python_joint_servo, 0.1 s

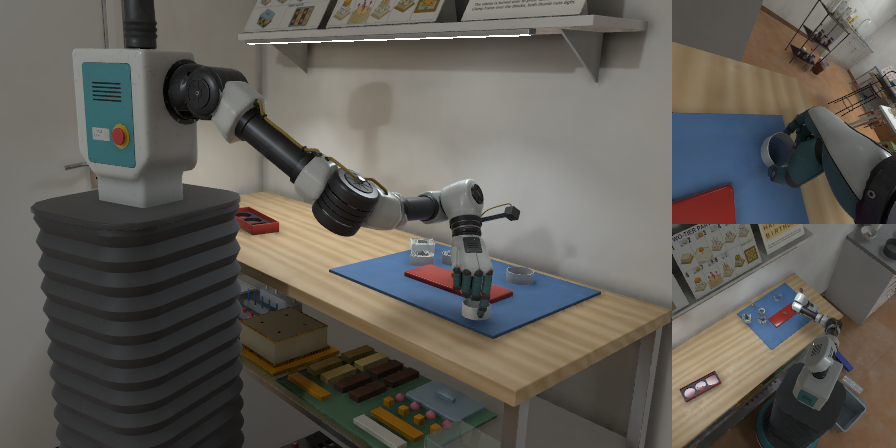R joints -3 57 82 33 -111 137, 245 -651 38, 0 0 -100, -84 -55 0, 34, tips 15 13 124, 15 80 125, 7 43 71, -10 40 64, -21 40 58. Torso joints 403. Base. Camera -915 -1019 500, 83 50 -25, 52 -85 1
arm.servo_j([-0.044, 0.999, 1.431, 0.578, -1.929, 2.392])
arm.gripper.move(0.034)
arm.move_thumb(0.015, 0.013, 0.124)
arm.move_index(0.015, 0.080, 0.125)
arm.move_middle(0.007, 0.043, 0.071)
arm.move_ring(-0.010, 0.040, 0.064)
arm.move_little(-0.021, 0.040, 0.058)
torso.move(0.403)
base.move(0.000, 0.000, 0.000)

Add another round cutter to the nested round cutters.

arm.servo_j([-0.073, 1.066, 1.489, 0.661, -1.952, 2.429])
arm.gripper.move(0.019)
arm.move_thumb(0.015, 0.019, 0.124)
arm.move_index(0.016, 0.074, 0.125)
arm.move_middle(0.007, 0.043, 0.068)
arm.move_ring(-0.010, 0.040, 0.061)
arm.move_little(-0.021, 0.039, 0.056)
